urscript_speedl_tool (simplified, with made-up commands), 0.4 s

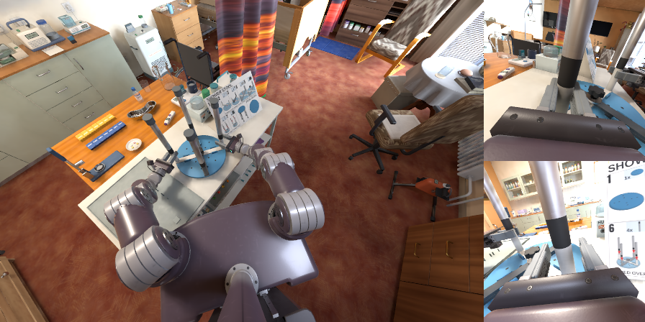R -138 810 626, -89 0 45, 45 0 89, 56. L -407 808 523, 36 0 93, 93 0 -36, 27. Base. Camera 932, 0 87 50, 100 0 0

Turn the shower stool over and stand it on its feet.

right: speedl(in_tool([0.000, 0.000, 0.001, 0.00, 0.00, 0.00]), a=5)
right: rq_move(212)
left: speedl(in_tool([0.000, -0.001, 0.001, 0.00, 0.00, 0.00]), a=5)
left: rq_move(255)
set_base([0.000, 0.000, 0.000])
